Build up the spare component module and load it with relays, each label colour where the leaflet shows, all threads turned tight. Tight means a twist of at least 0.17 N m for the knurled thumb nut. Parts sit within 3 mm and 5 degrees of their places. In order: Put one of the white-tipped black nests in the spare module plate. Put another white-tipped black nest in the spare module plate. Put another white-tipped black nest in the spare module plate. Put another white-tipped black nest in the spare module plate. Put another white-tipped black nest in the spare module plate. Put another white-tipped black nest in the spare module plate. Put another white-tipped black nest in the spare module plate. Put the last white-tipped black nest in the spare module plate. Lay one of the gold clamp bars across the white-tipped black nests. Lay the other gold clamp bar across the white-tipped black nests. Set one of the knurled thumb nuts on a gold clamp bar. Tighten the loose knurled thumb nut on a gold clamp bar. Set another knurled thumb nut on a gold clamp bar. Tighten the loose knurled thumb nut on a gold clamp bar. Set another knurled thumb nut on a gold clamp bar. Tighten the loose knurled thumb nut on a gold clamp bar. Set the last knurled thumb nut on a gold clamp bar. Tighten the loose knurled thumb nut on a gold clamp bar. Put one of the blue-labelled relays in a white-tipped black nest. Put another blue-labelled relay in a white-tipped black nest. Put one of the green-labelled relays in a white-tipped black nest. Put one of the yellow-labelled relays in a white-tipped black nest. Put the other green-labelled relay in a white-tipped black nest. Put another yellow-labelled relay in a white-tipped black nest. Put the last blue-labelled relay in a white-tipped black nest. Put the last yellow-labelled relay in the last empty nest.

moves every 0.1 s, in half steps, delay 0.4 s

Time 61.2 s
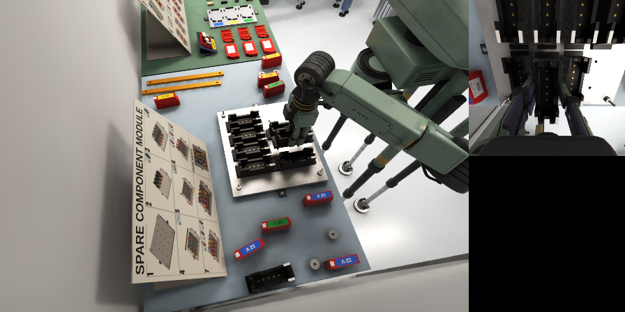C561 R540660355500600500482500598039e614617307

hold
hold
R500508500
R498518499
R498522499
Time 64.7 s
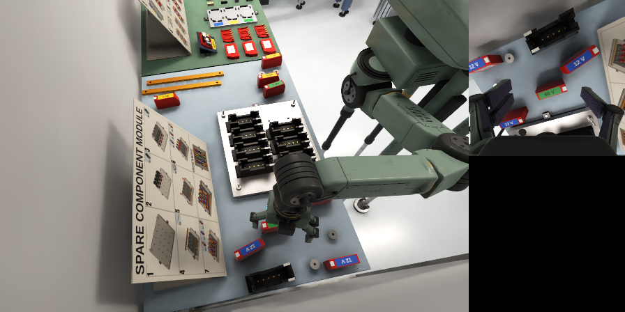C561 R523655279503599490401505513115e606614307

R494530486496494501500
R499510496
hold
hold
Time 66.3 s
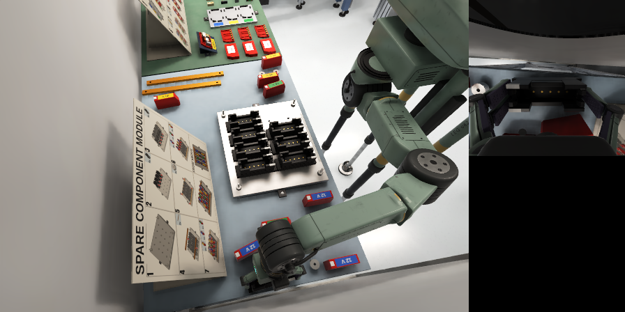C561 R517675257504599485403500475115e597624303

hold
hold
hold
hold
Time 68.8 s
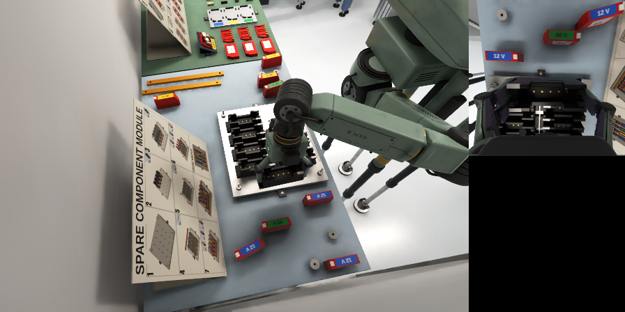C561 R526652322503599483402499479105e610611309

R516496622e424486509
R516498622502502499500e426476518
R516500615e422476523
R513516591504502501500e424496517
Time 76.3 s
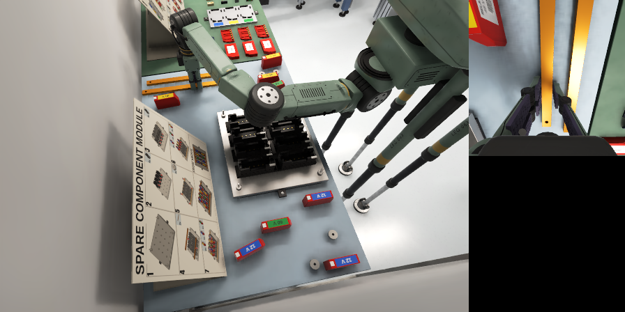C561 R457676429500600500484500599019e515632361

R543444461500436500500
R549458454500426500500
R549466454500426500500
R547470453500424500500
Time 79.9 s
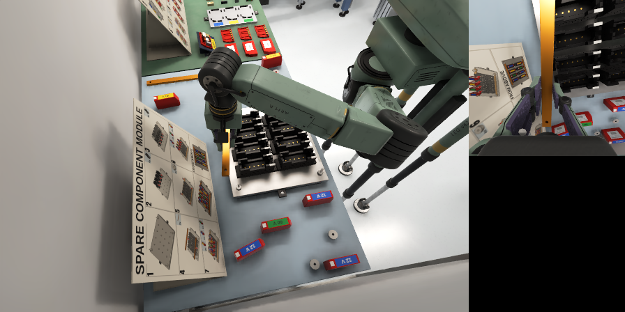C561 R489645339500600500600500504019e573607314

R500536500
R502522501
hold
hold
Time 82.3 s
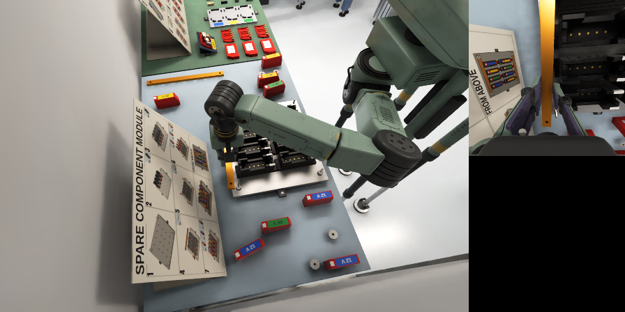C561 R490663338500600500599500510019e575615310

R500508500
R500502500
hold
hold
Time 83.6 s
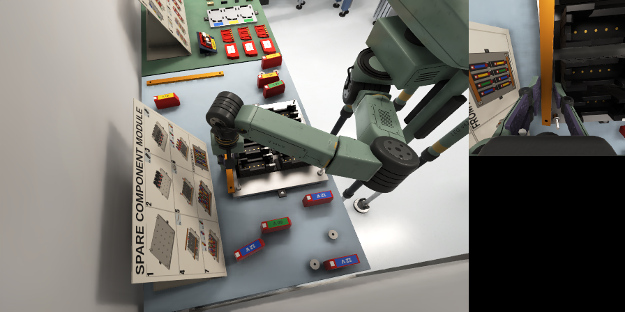C561 R490669338499600503599500510024e576619308

R504504445
R503498476500500500500
hold
R500502500
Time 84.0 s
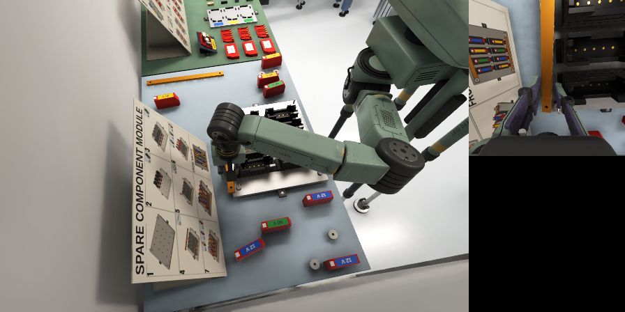C561 R491668327499600505599500510028e578620307

hold
hold
hold
R498500499500502494500
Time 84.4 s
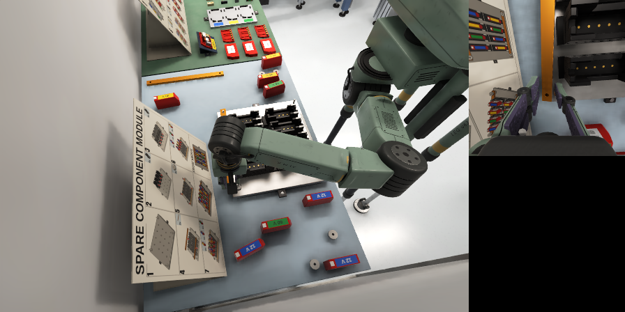C561 R491668322499600505599500510028e580621306

R498502501500502487500
R498504501501500484500
R499502502500500485500
R500508500501500490500
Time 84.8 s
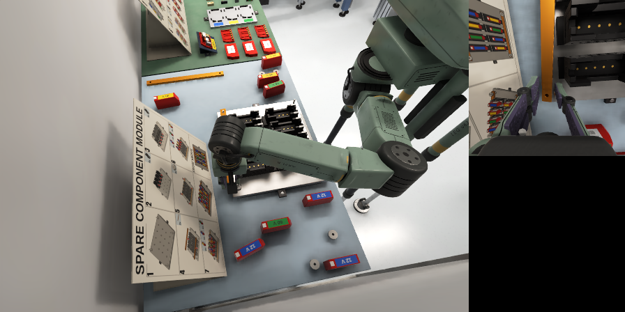C561 R491668322500600505599500510028e580621306

R500514500500500492500
R500512500
hold
hold
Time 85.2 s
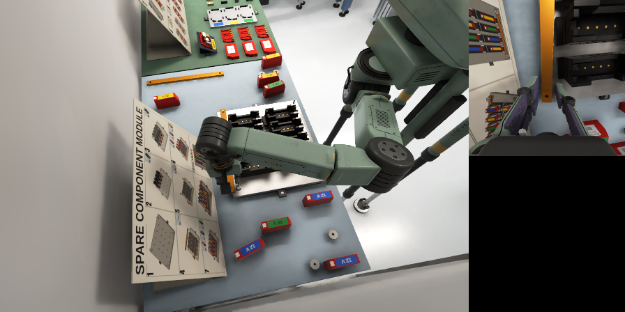C561 R491669322511599505599489509028e574620308

R500500500500500500482
hold
hold
hold
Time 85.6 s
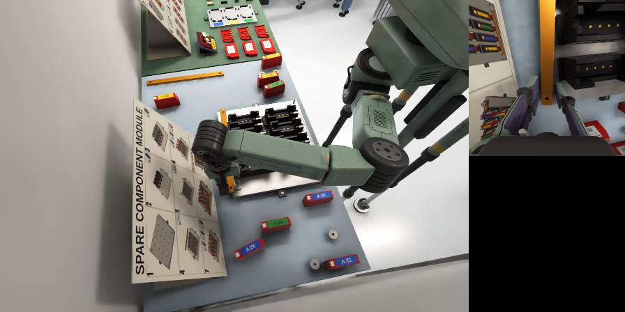C561 R491671322513599505599486509028e572621309

hold
hold
hold
hold
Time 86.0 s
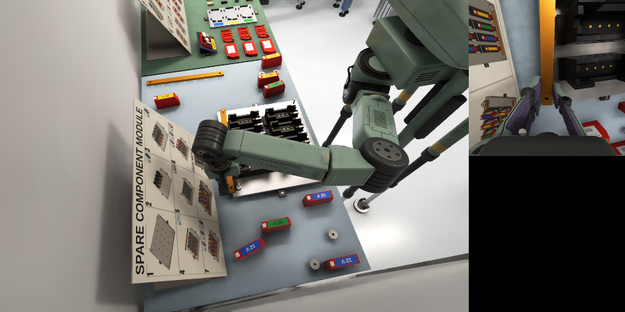C561 R491671322514599505599486509020e572621309

hold
hold
R501486502494502507500
R501472502486502511500
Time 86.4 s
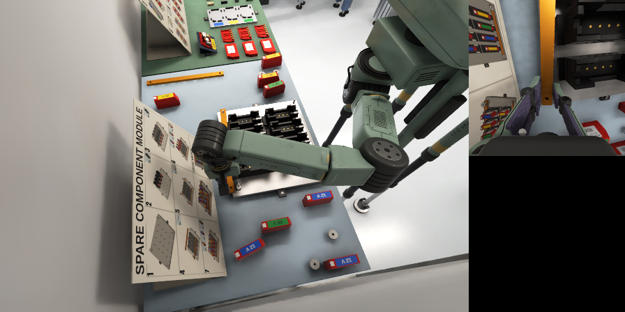C561 R491671322513599505599486509019e572621309

R503466503486500513500e523480500
R506470502488500513500
R512476503491498510500
R522484504494492507500
R524494503499490502500
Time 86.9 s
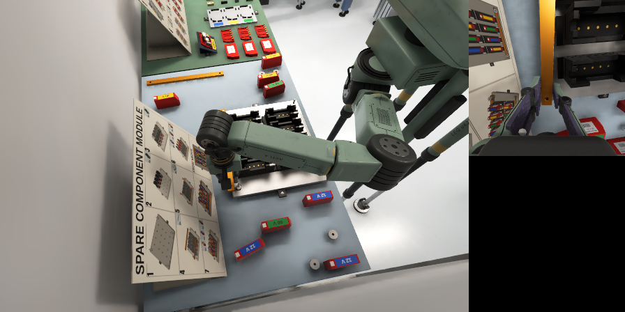C561 R491667323508600498599492510019e574618309

R520504502504492499500
R510512501508496500500
R504520499510500501500
R502522499512500501500
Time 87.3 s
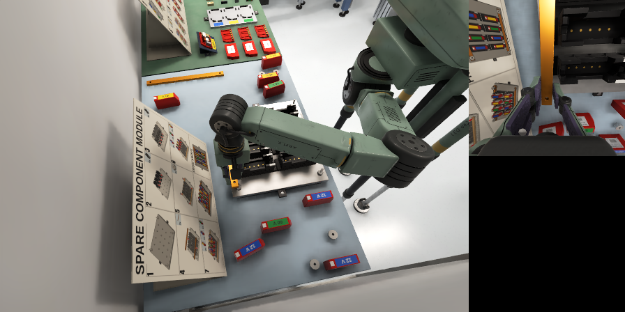C561 R495663323501600491599500515019e580614309

R501524498512500503500
R501514498
hold
hold
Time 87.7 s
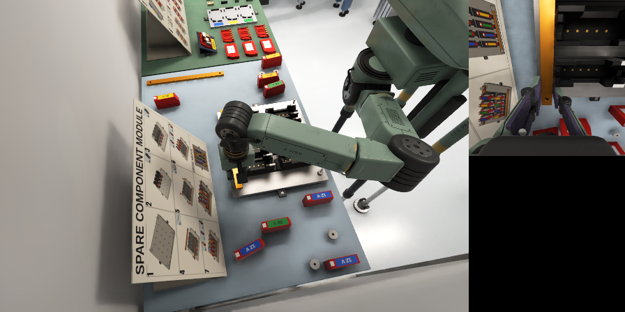C561 R497666323501600497598499518019e583616307

hold
hold
hold
R500500500500500500510
R500500500500500500505
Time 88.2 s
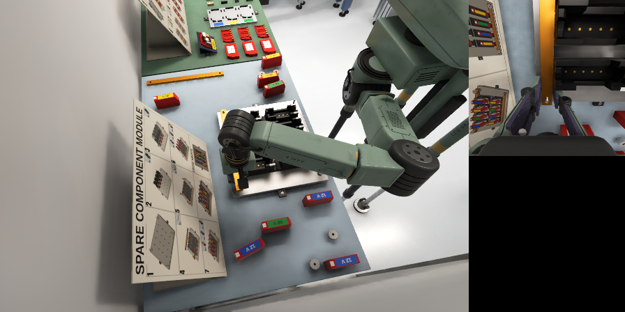C561 R497669323500600500598500518019e585619306

hold
hold
hold
hold
R500466500
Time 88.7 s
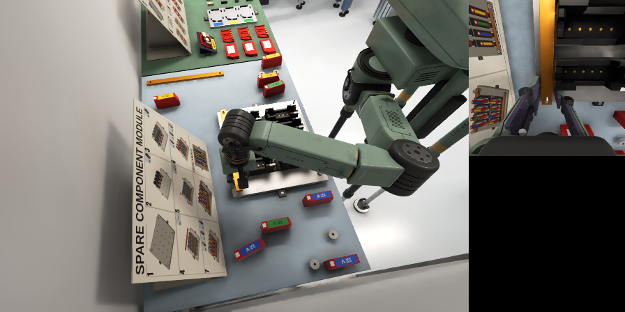C561 R497669323500600500598500518024e585619306

R500434500
R500426500
R500440500
R500466500
hold
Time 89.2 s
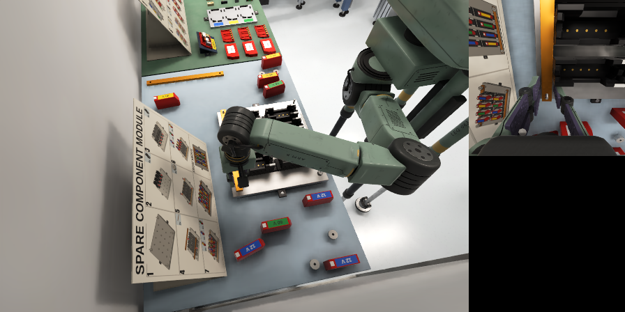C561 R497664323500600500598500518024e585618306

hold
hold
R500500500
B498501500
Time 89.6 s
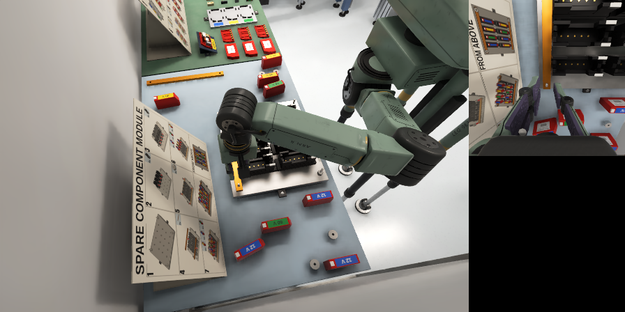C561 R497653323500600500598500518024e584612309

B491505500
B479512500
B467519500
B462521500
B466519500
B478512500
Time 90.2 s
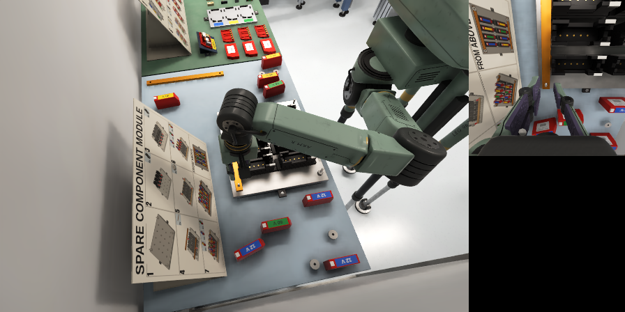C561 R498654323500600500598500518024e585612308

hold
hold
hold
hold
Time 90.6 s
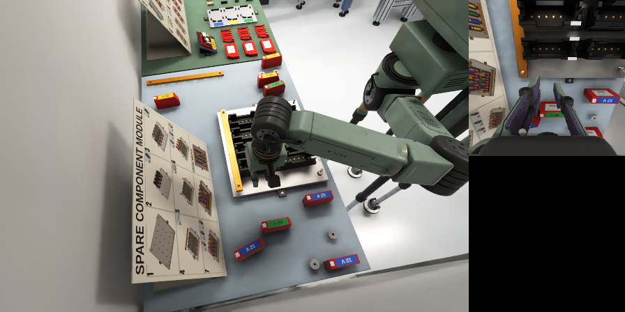C561 R515653317500600500598500518024e601612303

hold
hold
hold
hold
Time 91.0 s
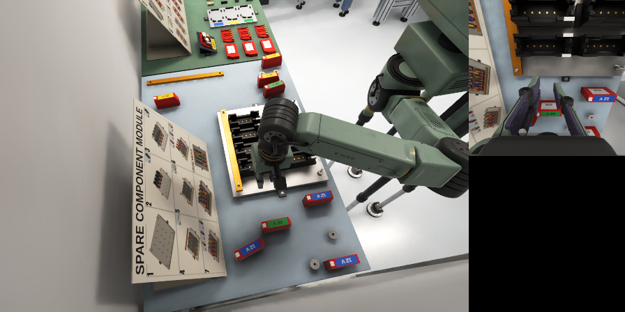C561 R516654317500600500598500518024e603612302

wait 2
R488502526500528500505
R476502553500558500500
R469504568500572500500
R469504568500574500500
R469502570500576500500
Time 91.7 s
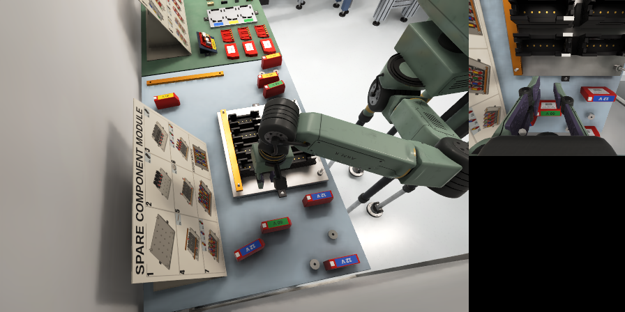C561 R516653316500600500598500518024e603612302

R468502572500578500500
R470504573500576500500
R471504571500576500500
R469504570502576501500
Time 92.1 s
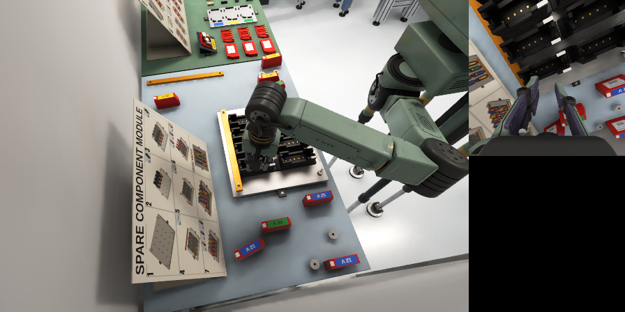C561 R510654329500600500595500469029e594614304

R469504570502576501500
R469504570500576500500
R469502570499574502500e449502533
R468502572501576502500e454490536
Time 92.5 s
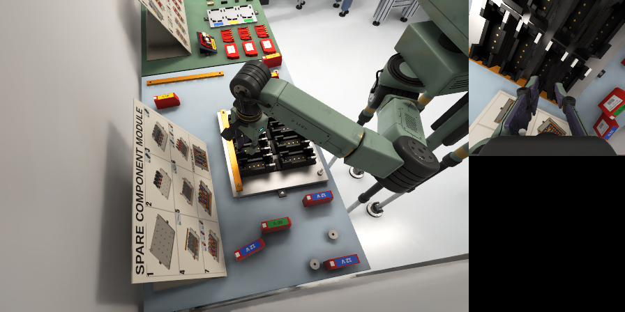C561 R504655345500600499561499421029e582617307

R469502570500576500500
R469504570500578500500
R468506572502578501500
R469504568502574501500
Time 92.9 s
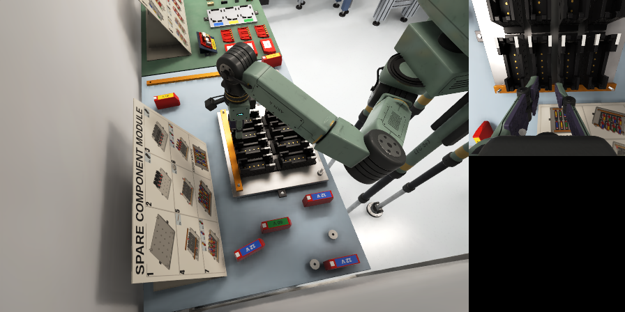C561 R496655361500600500508500400029e569619314

R471502571499576502500
R470504573499578502500
R469504570500576500500e465490554
R469504570500576500500e468484557
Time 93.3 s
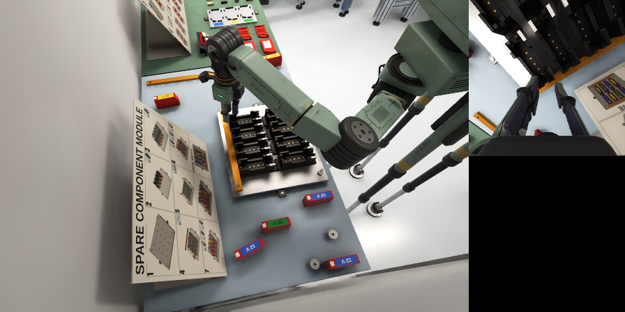C561 R489656376501600500452500412029e558620323

R469502570501576502500
R469502568501576502500
R469502570500576500500
R469504570500576500500
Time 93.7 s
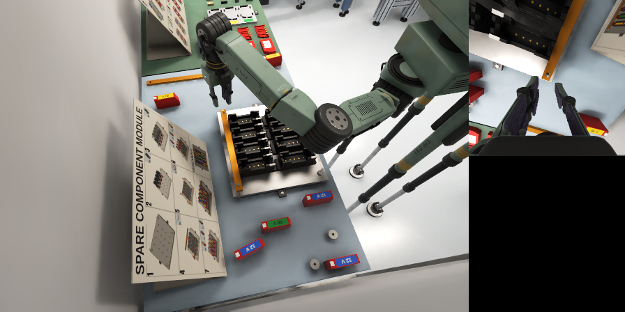C561 R483657392501600500411501454029e548620335

R471504571501576502500
R469504570501576502500
R469504568499576502500
R469504570499578502500
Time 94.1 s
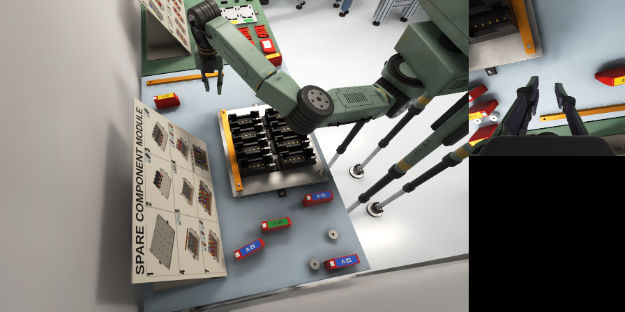C561 R476657407501600500401501510029e540621349

R468504572500578500500
R468508572500576500500
R472514567501572502500
R479530548501552502500
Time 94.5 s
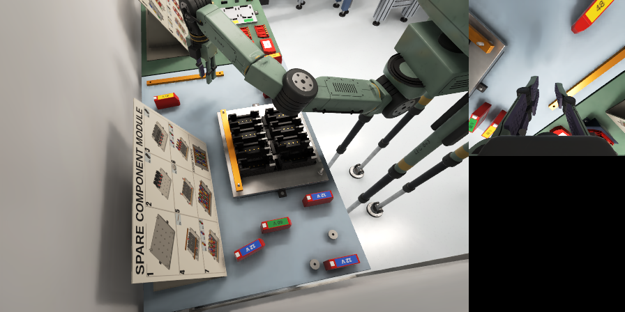C561 R469658423501600500423501563029e534622366

R486542527499532502500
R493530510499514502500
R497510503
R500500500
